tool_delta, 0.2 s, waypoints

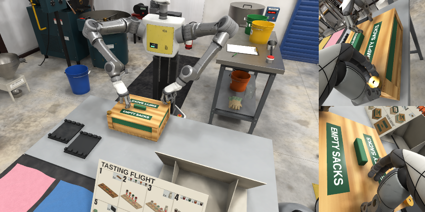R -199 789 1078, 0 100 -1, 53 -1 -85, 56, tips 13 15 134, 26 86 135, 7 87 135, -11 43 71. L 77 786 1099, -1 100 -2, 96 1 26, 19, tips 15 -31 134, 26 -67 135, 7 -66 135, -11 -47 60. Base. Camera 918, 1 60 80, 100 -2 0

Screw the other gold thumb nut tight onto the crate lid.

R499501501499500500497t501504500i500500500m500499500r500500500 L501499500499501551486t500481494i498510497m500505498r500500500 B500500500
